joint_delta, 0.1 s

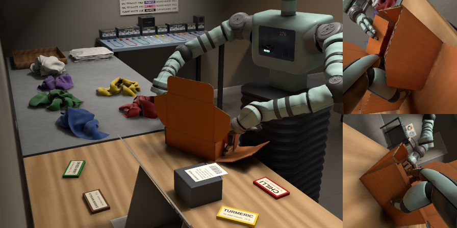R joints 51 48 -60 74 142 -56 -88, 519 -133 47, 26 33 -91, -20 94 29, 56, tips 13 31 103, 21 111 92, 3 88 104. L joints 58 48 -77 93 69 -30 -15, 505 92 15, 35 2 -94, -18 98 -5, 0, tips 12 -22 104, 17 -32 102, 4 -32 101. Torso joints 281. Base. Camera 1447 1009 686, -57 -74 -37, -79 62 -2

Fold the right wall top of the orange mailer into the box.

R495484528459552434505498t500501500i500500500m500498500 L497499497494504511488500t503474490i497516489m502513488 B500500500
